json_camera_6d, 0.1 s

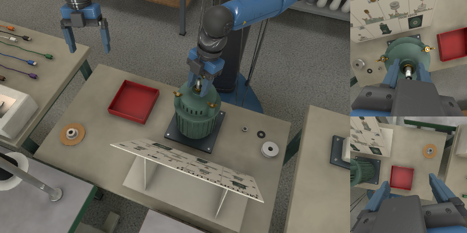R -254 -206 780, 1 77 64, -100 -2 4, 94. L 70 -91 811, -15 65 74, -71 -60 38, 42. Base. Camera 914, -3 -50 -86
{"right": {"position": [-0.254, -0.206, 0.780], "rotation": [-0.046, 0.641, -0.766, -0.999, -0.020, 0.043], "gripper": 0.094}, "left": {"position": [0.070, -0.091, 0.811], "rotation": [-0.690, 0.469, -0.552, -0.707, -0.599, 0.376], "gripper": 0.042}, "base": [0.000, 0.000, 0.000]}

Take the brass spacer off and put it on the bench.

{"right": {"position": [-0.254, -0.206, 0.780], "rotation": [-0.046, 0.641, -0.766, -0.999, -0.020, 0.043], "gripper": 0.094}, "left": {"position": [0.071, -0.091, 0.812], "rotation": [-0.688, 0.471, -0.552, -0.709, -0.597, 0.375], "gripper": 0.002}, "base": [0.000, 0.000, 0.000]}
